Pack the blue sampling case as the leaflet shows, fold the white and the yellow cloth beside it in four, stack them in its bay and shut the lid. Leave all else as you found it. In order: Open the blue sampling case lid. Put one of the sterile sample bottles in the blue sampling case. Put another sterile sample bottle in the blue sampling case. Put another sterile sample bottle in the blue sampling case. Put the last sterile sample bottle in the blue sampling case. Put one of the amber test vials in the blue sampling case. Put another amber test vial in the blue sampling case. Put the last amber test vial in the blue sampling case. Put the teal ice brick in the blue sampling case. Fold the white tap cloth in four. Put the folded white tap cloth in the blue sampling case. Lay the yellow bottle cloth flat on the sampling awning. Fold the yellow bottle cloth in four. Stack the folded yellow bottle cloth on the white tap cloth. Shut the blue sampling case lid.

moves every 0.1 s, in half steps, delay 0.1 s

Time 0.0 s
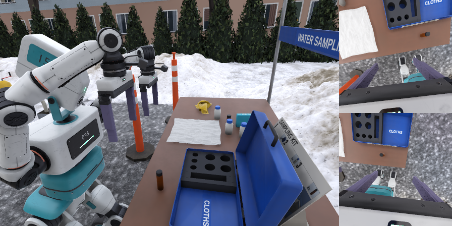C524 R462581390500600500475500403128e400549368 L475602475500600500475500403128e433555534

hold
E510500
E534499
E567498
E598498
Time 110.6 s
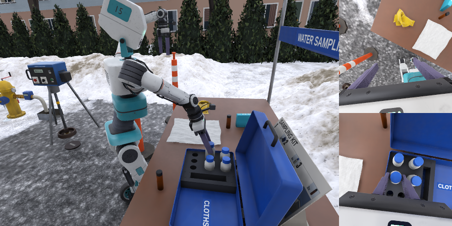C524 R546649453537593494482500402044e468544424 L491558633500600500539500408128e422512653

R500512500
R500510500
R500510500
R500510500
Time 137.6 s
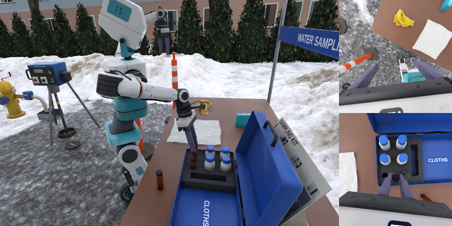C524 R525643447522597491461500408027e447553421 L491558633500600500539500408128e422512653

R500510500
R500510500
R500510500
R500510500
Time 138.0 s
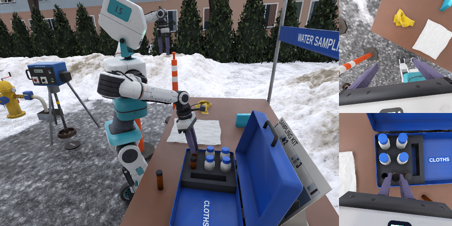C524 R525646447522597491461500408027e448553421 L491558633500600500539500408128e422512653

R500512500
R500512500e504508497
R500510500
R502510500
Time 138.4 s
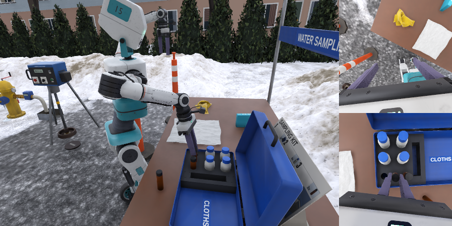C524 R525648447522597491461500408027e449554421 L491558633500600500539500408128e422512653

R500512500
R500512500
R500510500
R500510500
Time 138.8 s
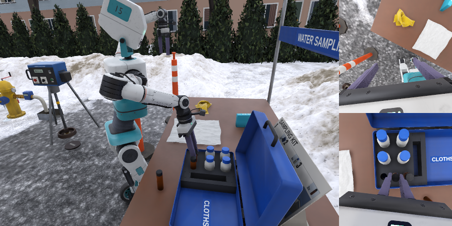C524 R525651447522597491461500408027e450554420 L491558633500600500539500408128e422512653

hold
R500500500
hold
hold
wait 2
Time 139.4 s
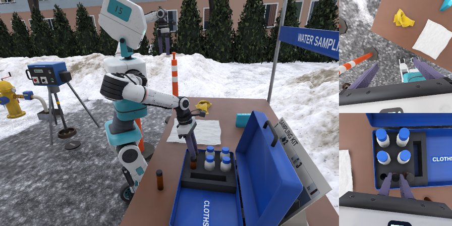C524 R525652447522597491461500408027e451554420 L491558633500600500539500408128e422512653

hold
R500500500500500500510
R500500500500500500507
hold
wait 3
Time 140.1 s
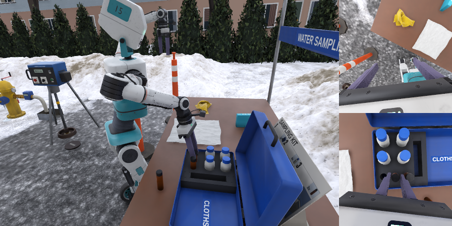C524 R525652447522597491461500408034e451554420 L491558633500600500539500408128e422512653

hold
hold
R498488500
R498472500
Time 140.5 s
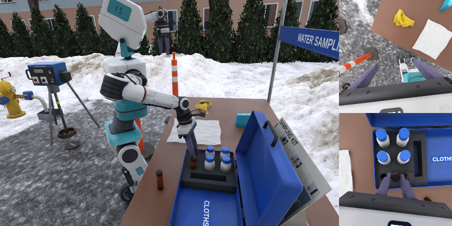C524 R525652447522597491461500408034e451554420 L491558633500600500539500408128e422512653

R498456500
R496448501500502502500
R488460498505504507500
R476480491508508513500
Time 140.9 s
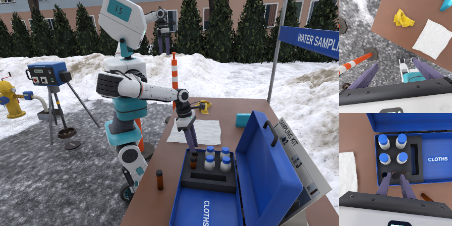C524 R524642447521597491460500408034e447552421 L491558633500600500539500408128e422512653

R464492477509510517500
R452498467511510519500e473498506
R445498460511510519500
R445498456509510517500
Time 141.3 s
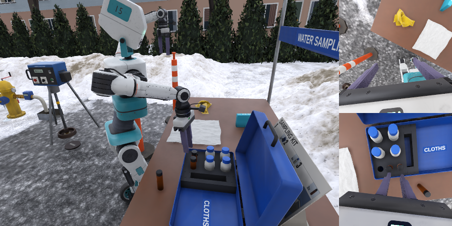C524 R516640442508600498453502412034e442551422 L491558633500600500539500408128e422512653

R444500454509510517500
R442500454509508517500
R442500454507508517500
R443500456506508515500e479498507
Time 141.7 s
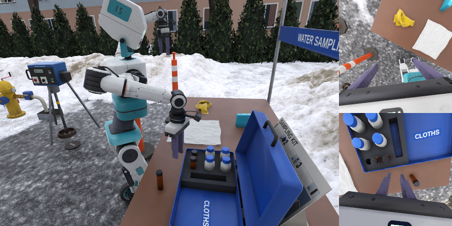C524 R503640432496600505447502415034e435549425 L491558633500600500539500408128e422512653

R441500456506508515500e477500508
R443502456506506511500
R447510460503504508500
R454516465
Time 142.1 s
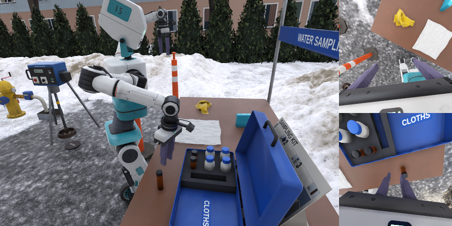C524 R490640422487599510443501418034e430549427 L491558633500600500539500408128e422512653

R465516473
R475512482
R488506490
R497502496
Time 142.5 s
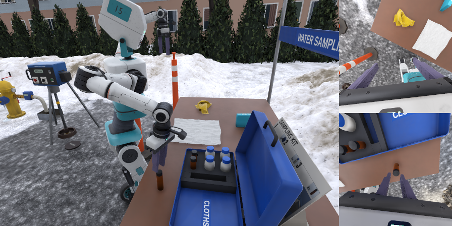C524 R483643417486598510442500418034e426549429 L491558633500600500539500408128e422512653

hold
hold
R500508500500500500506
R502516500
R502522500
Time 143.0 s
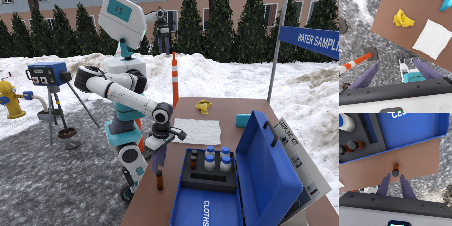C524 R483644417486598510442500418034e426549429 L491558633500600500539500408128e422512653

R500524502
R500524502
R500524500
R502522500
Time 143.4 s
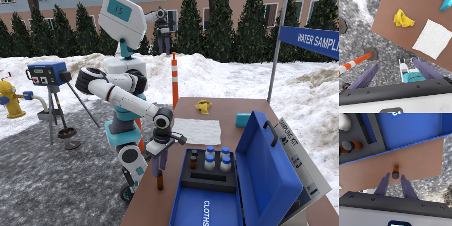C524 R483649417486598510442500418040e427550427 L491558633500600500539500408128e422512653

R502520500
hold
R500502500
hold
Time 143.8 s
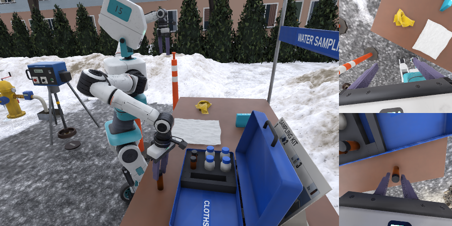C524 R484653417486598510442500418040e429552426 L491558633500600500539500408128e422512653

hold
R500500500500500500496
hold
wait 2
R500500500500500500496
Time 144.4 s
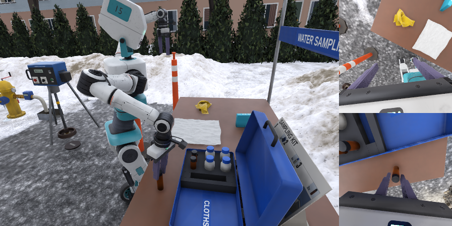C524 R484653417486598510442500418036e429552426 L491558633500600500539500408128e422512653

hold
R500500500500500500496
hold
R500500500500500500496
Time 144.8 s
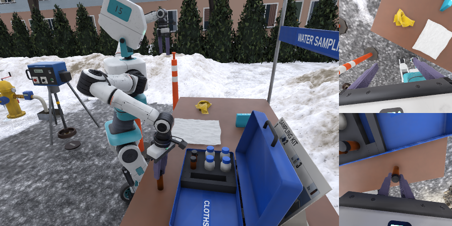C524 R484653417486598510442500418027e429552426 L491558633500600500539500408128e422512653

hold
R500500500500500500496
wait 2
R500490500e494504501
R500476500
R500462502
R503452506
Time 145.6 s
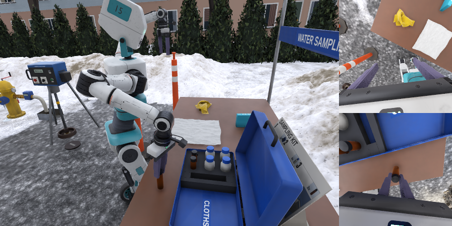C524 R484651417486598510442500418027e428552427 L491558632500600500539500408128e422512653

R511450519500496500500
R519456533500494500500
R527466546500494502500
R531476554500496502500
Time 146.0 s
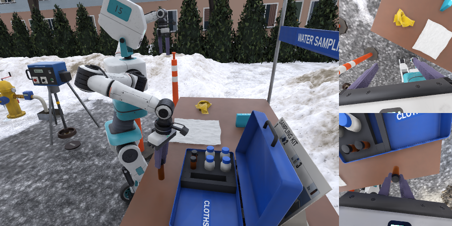C524 R486640421486599509444500417027e427547429 L491558633500600500539500408128e422512653

R533484558502496500500
R533488558502496500500
R535490557500496500500e530506487
R537492557500496500500
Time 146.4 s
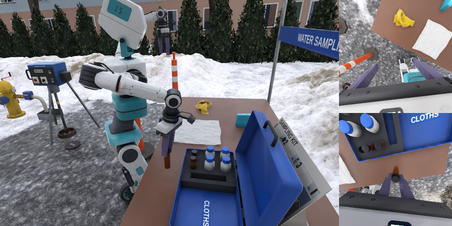C524 R493636433485598509447500415027e432546427 L491558633500600500539500408128e422512653

R539492555502494500500
R539494555502494500500
R541496554502494498500
R542496552502494498500
